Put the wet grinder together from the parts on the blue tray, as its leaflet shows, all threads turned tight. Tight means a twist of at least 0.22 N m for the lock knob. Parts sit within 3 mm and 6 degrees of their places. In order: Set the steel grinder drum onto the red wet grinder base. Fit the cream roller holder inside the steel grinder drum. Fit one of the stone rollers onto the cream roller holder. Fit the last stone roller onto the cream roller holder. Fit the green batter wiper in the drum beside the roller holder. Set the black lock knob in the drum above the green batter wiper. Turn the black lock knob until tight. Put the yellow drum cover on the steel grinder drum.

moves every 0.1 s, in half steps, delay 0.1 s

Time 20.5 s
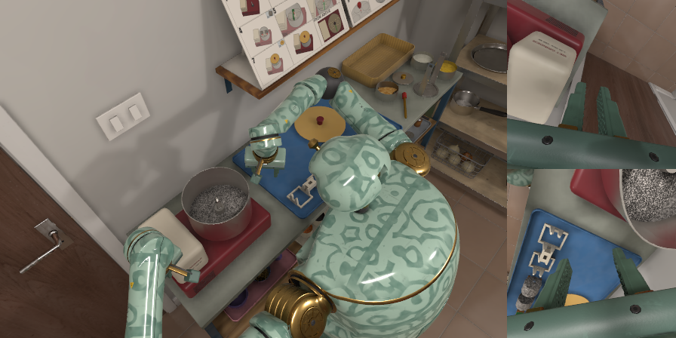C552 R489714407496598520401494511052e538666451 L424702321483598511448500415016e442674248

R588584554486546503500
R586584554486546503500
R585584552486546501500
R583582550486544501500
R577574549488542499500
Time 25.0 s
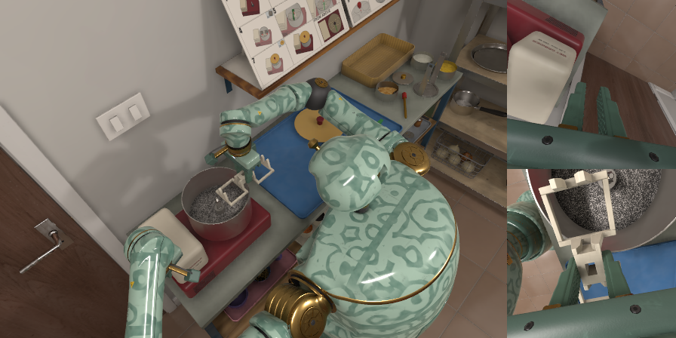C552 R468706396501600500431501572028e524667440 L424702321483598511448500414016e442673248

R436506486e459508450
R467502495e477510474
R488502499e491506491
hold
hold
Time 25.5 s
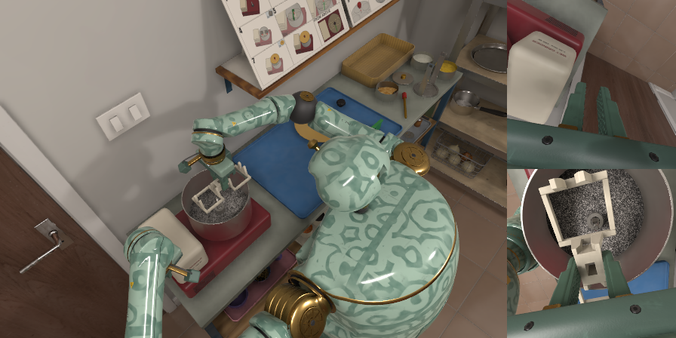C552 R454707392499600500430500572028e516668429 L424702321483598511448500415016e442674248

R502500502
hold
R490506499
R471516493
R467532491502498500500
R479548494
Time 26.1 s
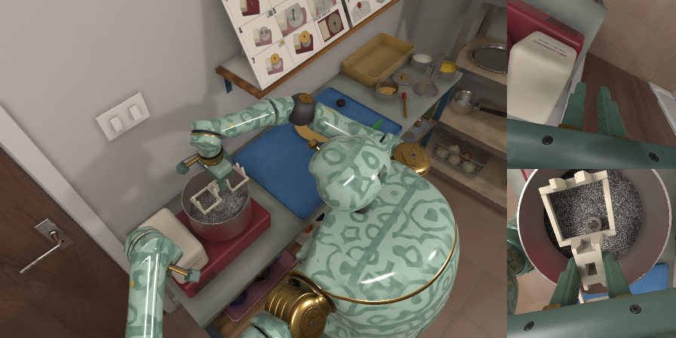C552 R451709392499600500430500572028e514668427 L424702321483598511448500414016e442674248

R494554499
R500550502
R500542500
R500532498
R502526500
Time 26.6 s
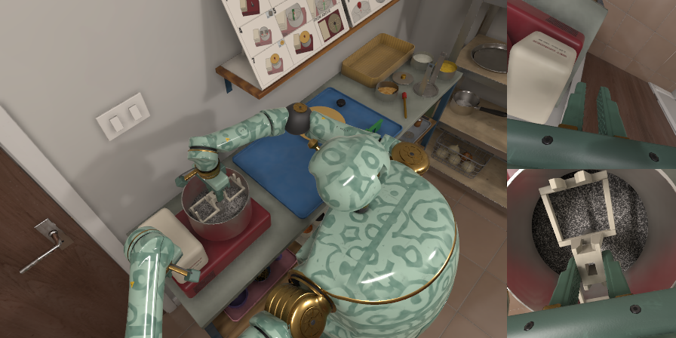C552 R448722391499600501430499571028e512676426 L424702321483598511448500415016e442674248

R502524500
R502526500
R500528500
R502534502
R502534502
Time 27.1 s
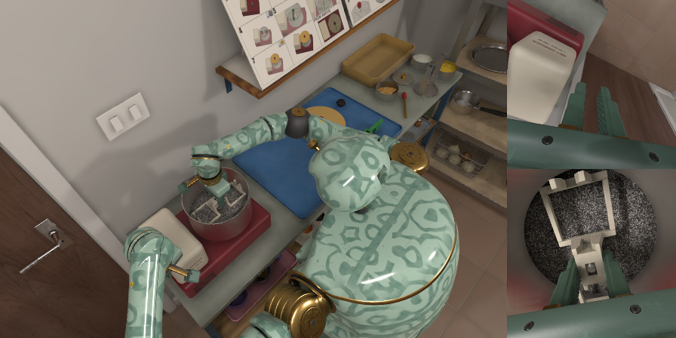C552 R448729391499600500430499571028e512681427 L424702321483598511448500414016e442674248

R502528500
hold
hold
hold
R500498500
hold
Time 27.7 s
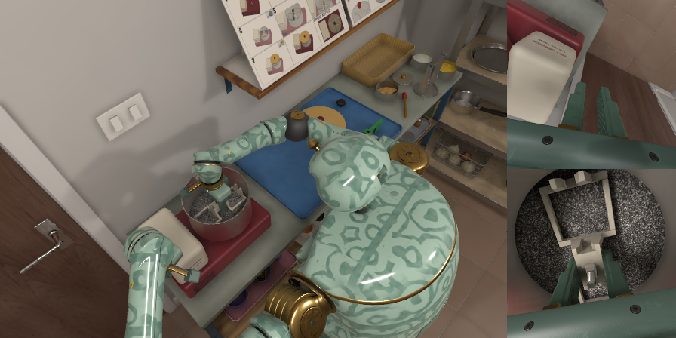C552 R448734391499600501430499571028e512684427 L424702321483598511448500415016e442674248

hold
hold
R502500500500500500540
R502500500500500500540
R502498500500500500537
hold
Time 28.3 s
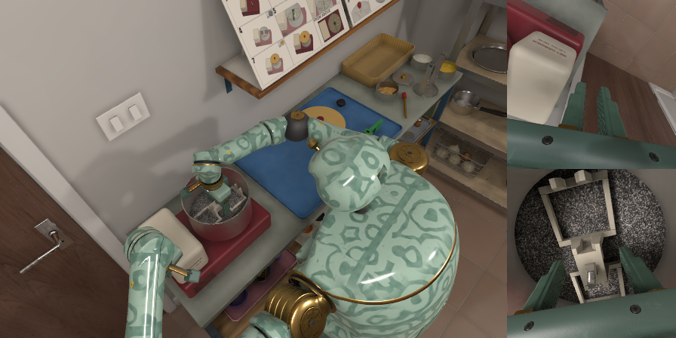C552 R448734391499600501430499571067e512684427 L424702321483598511448500415016e442674248

hold
hold
R500490500
R502466500
R504438500
R506410501
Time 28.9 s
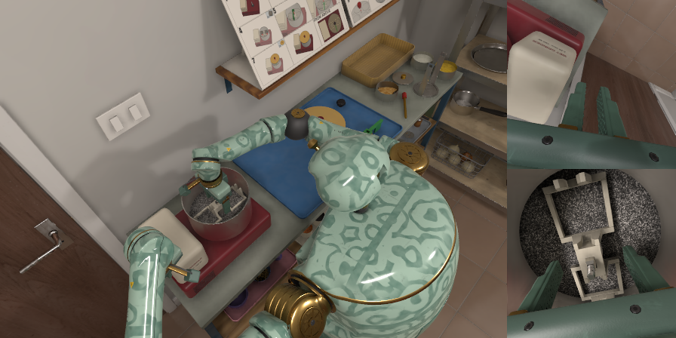C552 R448730391499600501430499571076e512682427 L424702321483598511448500415016e442674248

R525404506
R566428516
R601462528500502500500
R622484538e575506593
R631502542e583522592
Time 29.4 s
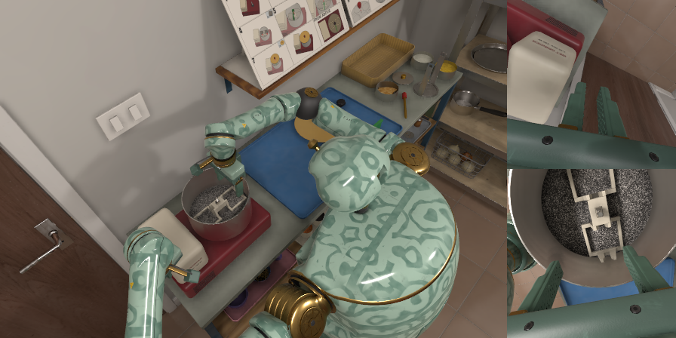C552 R463712396498600501430498572076e520670436 L424702321483598511448500415016e442674248

R627516546
R622526556500502498500
R617534565
R611544570
R606550574500502496500
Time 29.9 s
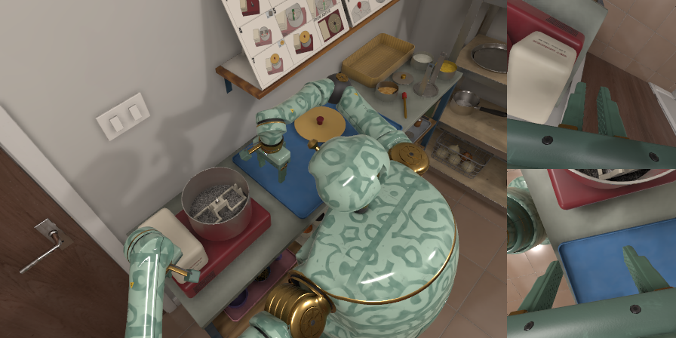C552 R494718411498600501431498572076e544676458 L424702321483598511448500415016e442674248

R602552576
R602554576
R604554576
R604554576500502498500
R602552576
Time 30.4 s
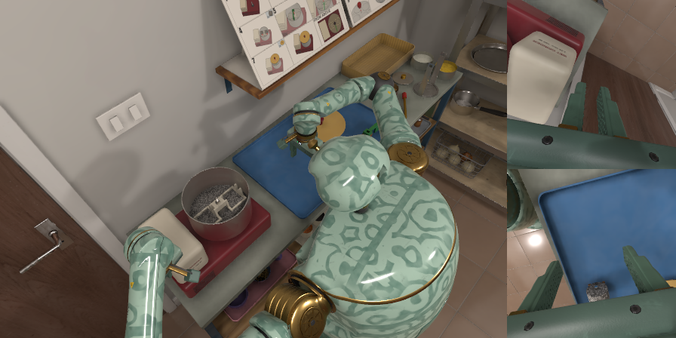C552 R520731431498600500431499573076e580685467 L424702321483598511448500415016e442674248

R600552577
R602552576
R600550575
R589546568502502498500
R570536554
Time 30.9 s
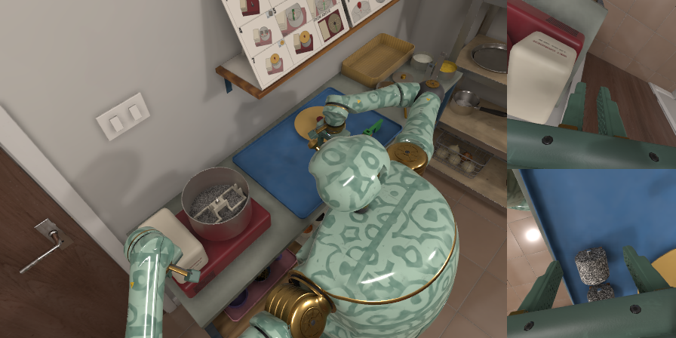C552 R546745451499600500432499573076e616688458 L424702321483598511448500415016e442674248

R548524536
R522510518
R507502505
hold
hold
R500516498
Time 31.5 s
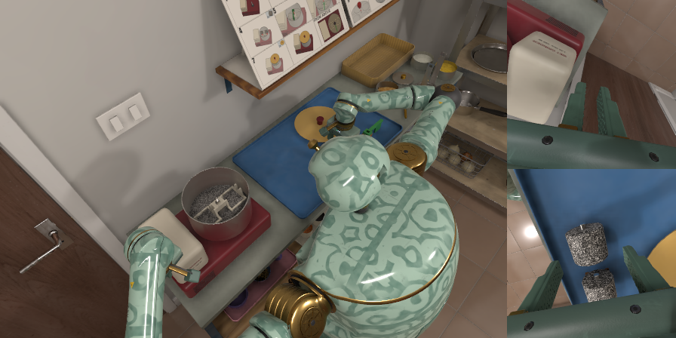C552 R554749458499600500433499574076e627688451 L424702321483598511448500415016e442674248

R502536496
R504554496
R503562494
R502554496498500500500
R502540498
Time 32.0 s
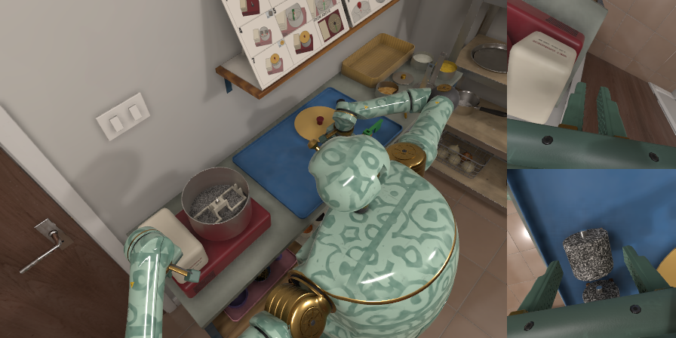C552 R554759457500600500433499574076e626689452 L424702321483598511448500415016e442674248

R500522498500500500500
R500506500
hold
hold
R500498500500500500460
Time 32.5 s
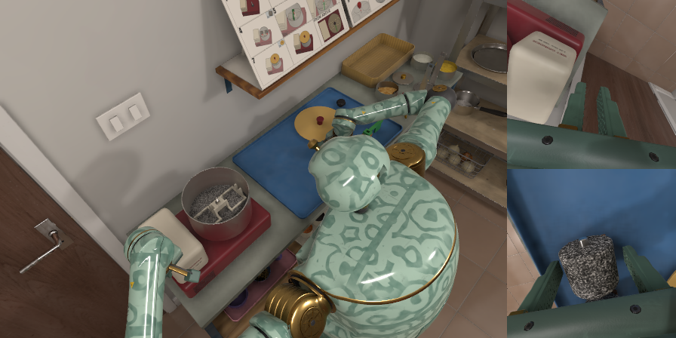C552 R554765456500600500433500574076e624690453 L424702321483598511448500415016e442674248

R500498500500500500460
R500500498500500500460
R498500500500500500490
R498496500500500500490
R498476500500500502490
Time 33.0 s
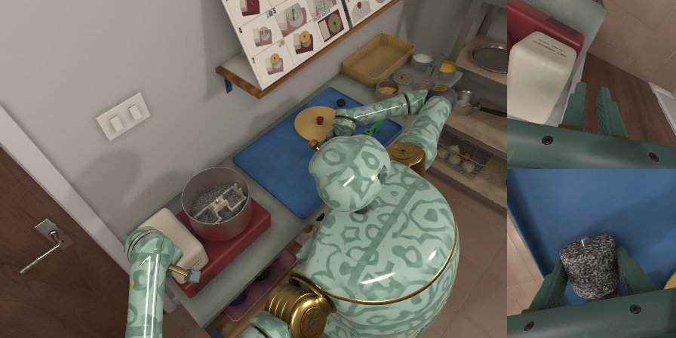C552 R554765456500600500433500574058e624690453 L424702321483598511448500415016e442674248

R496450496
R478428482
R456418466
R433422450
R420432438
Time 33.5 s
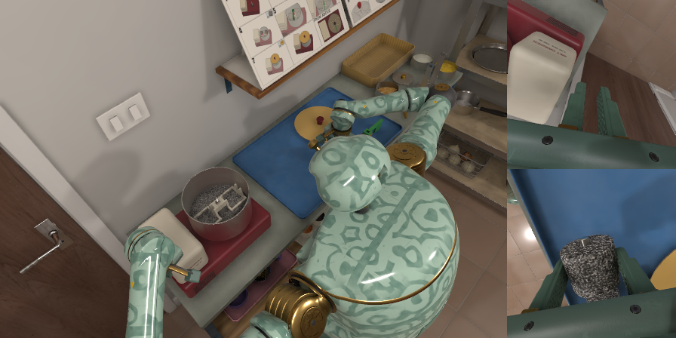C552 R550752453499600500433500574058e623689454 L424702321482598511448500414016e442674248

R413438432500498500500e392494551
R413440432e382486544
R411438430e369484535
R411440430e366480523
R411440432
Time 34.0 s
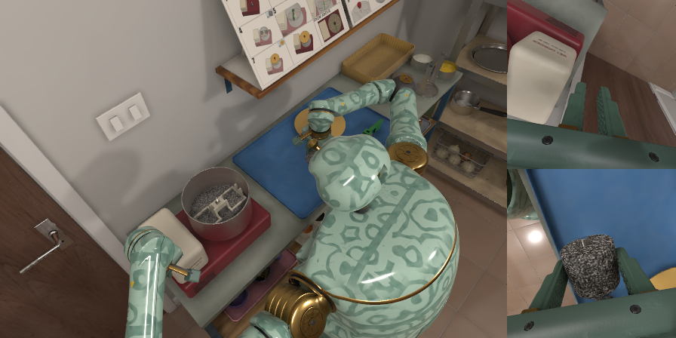C552 R528735435500600500432500573058e594688466 L424702321482598511448500414016e442674248

R413438432
R413438430
R413438430
R413438432
R411440434500498502500
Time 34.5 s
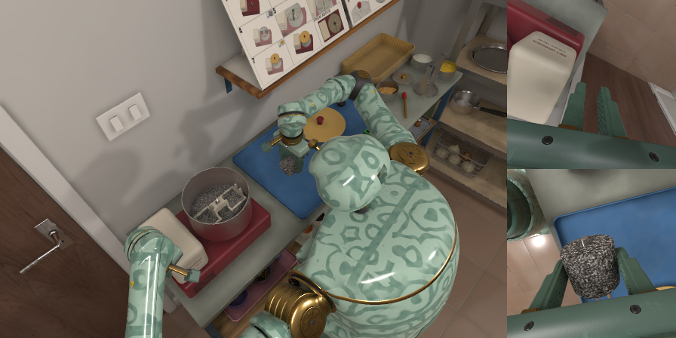C552 R505720417500600500432500573058e559679464 L424702321482598511448500414016e442674248

R407448435
R401458437
R394472444
R386484449
R383494453e420492419
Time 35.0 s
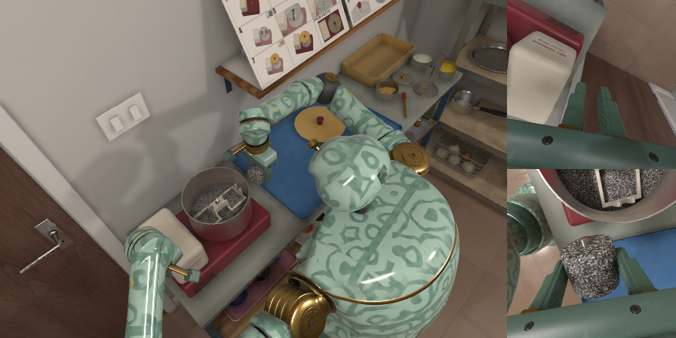C552 R480708400501600500431500573058e532668448 L424702321482598511448500414016e442674248

R383498455500498502500e421498409
R383502455
R383504457
R396516462
R415534470
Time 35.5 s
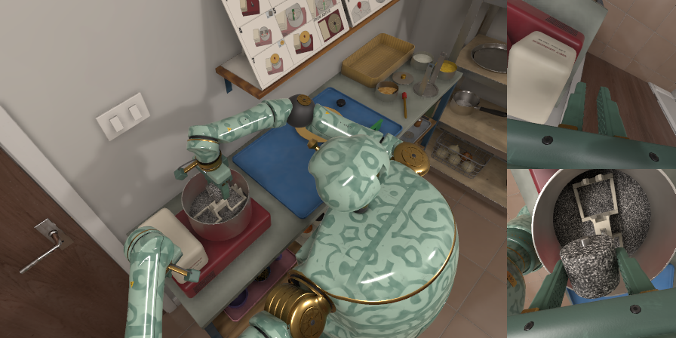C552 R450708387502600500431501572058e512666421 L424702321483598511448500414016e442674248

R450548485
R480548498
R497530506
hold
R502498502
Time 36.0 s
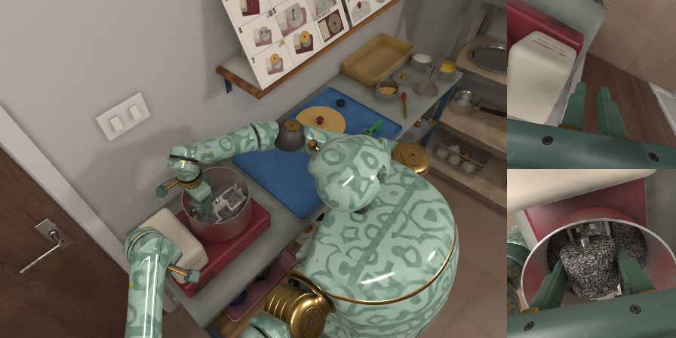C552 R438719382500600500431500572058e505673408 L424702322483598511448500415016e442674248

hold
hold
hold
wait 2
R502496502
hold
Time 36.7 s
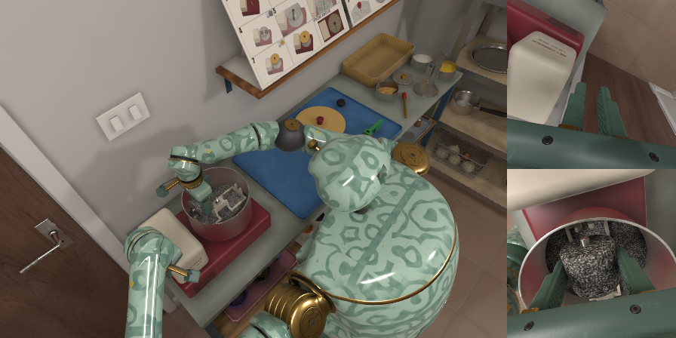C552 R438719382500600500431500572058e505673408 L424702321483598511448500415016e442674248

hold
hold
R502518498
R504538496
R504546496
R502542498
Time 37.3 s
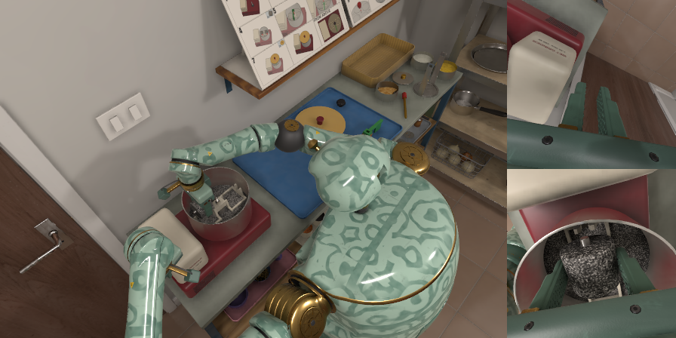C552 R438723382500600500431500572058e505675409 L424702321483598511448500415016e442674248

R502538500
R502536500
R502532500
R502526498
R502512498
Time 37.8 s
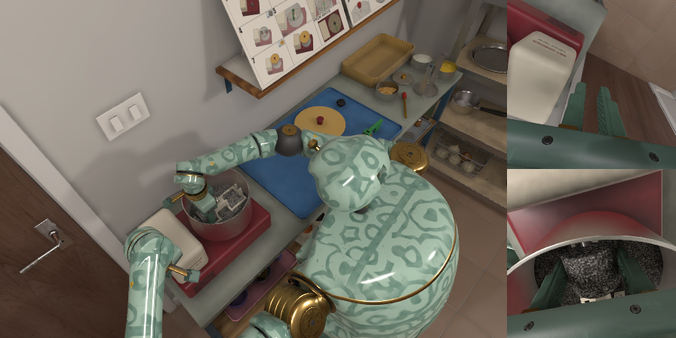C552 R438734382500600500431500572058e505682411 L424702321483598511448500415016e442674248

hold
hold
R502502500500498500518
hold
hold
